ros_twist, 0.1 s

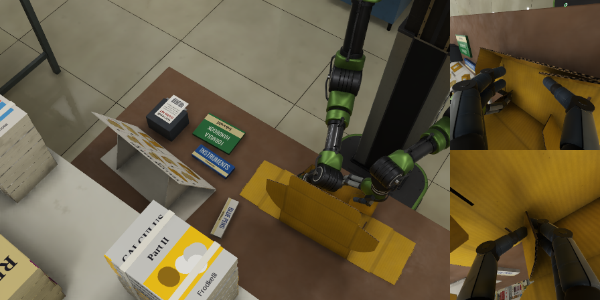R 576 -82 30, 35 3 -94, 40 90 18, 0, tips 0 -3 140, 12 10 148, -12 8 146. L 434 35 85, 3 -61 -79, -3 79 -61, 61, tips 0 39 146, 12 -39 147, -12 -39 146. Base. Camera 1323 248 1730, -40 -34 -85, -61 79 -3

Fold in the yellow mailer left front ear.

right_twist: {linear: {x: 0.000, y: 0.000, z: 0.000}, angular: {x: 0.00, y: 0.00, z: 0.00}}
right_gripper: {position: 0.000}
right_thumb: {thumb_x: 0.000, thumb_y: 0.000, thumb_z: 0.000}
right_index: {index_x: 0.000, index_y: 0.000, index_z: 0.000}
right_middle: {middle_x: 0.000, middle_y: 0.000, middle_z: 0.000}
left_twist: {linear: {x: 0.129, y: 0.132, z: 0.090}, angular: {x: -0.01, y: 0.00, z: 0.33}}
left_gripper: {position: 0.060}
left_thumb: {thumb_x: 0.000, thumb_y: 0.000, thumb_z: 0.000}
left_index: {index_x: 0.000, index_y: 0.000, index_z: 0.000}
left_middle: {middle_x: 0.000, middle_y: 0.000, middle_z: 0.000}
cmd_vel: {linear: {x: 0.000, y: 0.000}, angular: {z: 0.00}}
